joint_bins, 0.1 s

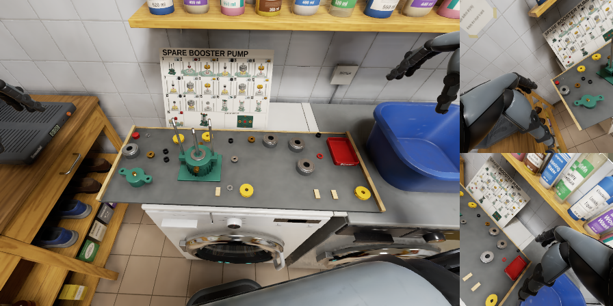R joints -1 60 50 130 77 -110 16, 389 -465 355, 0 0 -100, 100 0 0, 96, tips 17 -13 122, 29 106 123, 6 107 125, -18 107 121. L joints 4 83 18 128 81 -79 28, 500 347 310, 0 0 -100, -98 17 0, 96, tips 17 13 122, 29 -106 123, 6 -107 125, -18 -107 121. Torso joints 689. Base. Head -12 52. Camera 124 -16 587, 61 -13 -78, -21 -98 0

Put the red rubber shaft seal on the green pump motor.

128 128 128 128 128 128 128 230 128 128 128 128 128 128 128 108 119 130 109 124 128 128 128 128 128 128 128 255 128 128 128 128 128 128 128 128 128 128 128 128 128 128 128 128 128 128
